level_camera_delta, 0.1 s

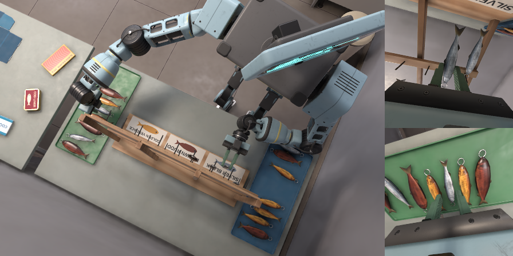R -445 1378 361, 1 100 -2, 43 2 90, 34. L 154 1298 81, -43 1 -90, 90 -1 -43, 25. Base. Camera 1447, 0 98 19, 100 0 0

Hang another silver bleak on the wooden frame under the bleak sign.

R495506503502503501500 L500499500500500500498 B500500500
